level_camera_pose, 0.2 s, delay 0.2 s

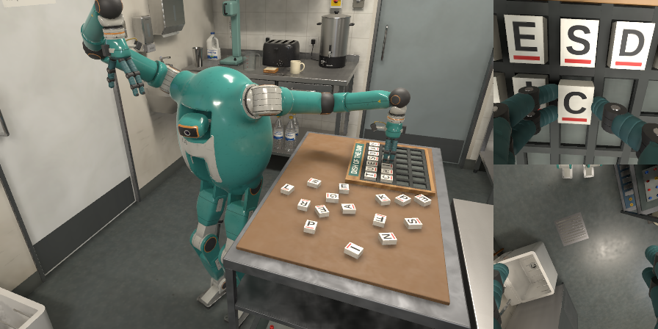R -393 292 1091, 0 100 0, 78 0 -62, 126, tips 0 -75 146, 12 74 147, -12 74 147. L 538 624 1221, -1 100 -1, 35 2 94, 28, tips 0 22 145, 12 -23 147, -12 -23 146. Base. Camera 679, -1 47 88, 100 2 0
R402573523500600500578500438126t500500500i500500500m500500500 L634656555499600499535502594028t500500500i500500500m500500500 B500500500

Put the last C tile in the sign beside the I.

L634658555499600499535501594013t500493498i500505499m500505499
